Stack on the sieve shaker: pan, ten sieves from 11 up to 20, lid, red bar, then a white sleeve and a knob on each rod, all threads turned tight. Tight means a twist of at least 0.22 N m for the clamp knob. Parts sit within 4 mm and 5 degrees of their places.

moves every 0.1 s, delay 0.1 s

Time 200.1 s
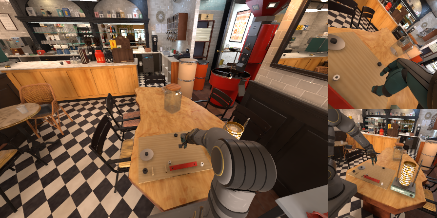C534 R526652372501600502477499597020t513516605i513562605m505537563e537556287

R435525511499486501500
R435525512500486501500
R436525511500486500500
R436526511500486500500
R436525511500487500500
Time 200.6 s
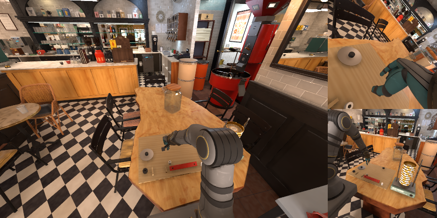C534 R498663377500600501457500590020t513516605i513562605m505537563e531562301

R436525511500488500500
R437525511500490501500
R440528511500492501500
R446531509500494501500
R463532506500496500500
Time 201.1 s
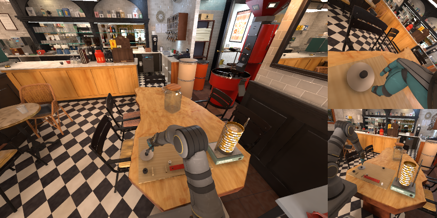C534 R474674381500600500445500583020t513516605i513562605m505537563e520571311

R481529503
R495520502
hold
hold
hold
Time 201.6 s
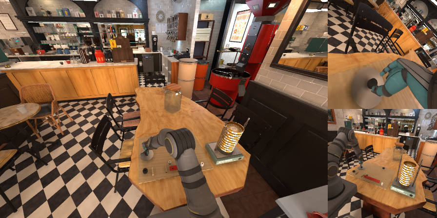C534 R466683382500600500443500582020t513516605i513562605m505537563e513580317

hold
hold
hold
R502499500
hold
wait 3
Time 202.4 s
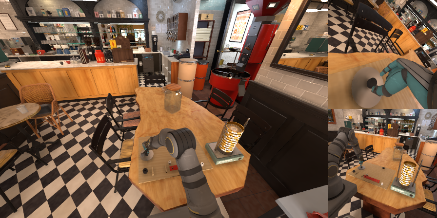C534 R467683382500600500443500582020t513516605i513562605m505537563e514579317

R500508500
R500516499
R500520499
R501518500
R501511501
hold
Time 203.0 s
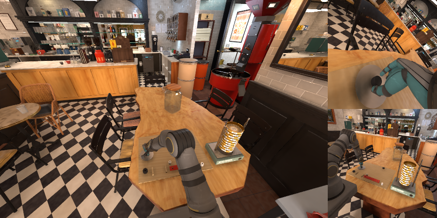C534 R467690382500600500443500582020t513516605i513562605m505537563e514584320

hold
hold
Rt500504500i500497500
Rt500507500i500495500
hold
Rt500506500i500495500
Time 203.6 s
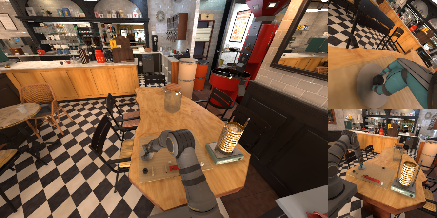C534 R467690382500600500443500582014t513521605i513558605m505537563e514584320

Rt500500499i500495500
Rt500504499i500497499
Rt501510497i501491497m500500498
Rt501517495i502486495m500500497
R500497500t501517495i502485496
R501487500m500500497
R503474499m500500497
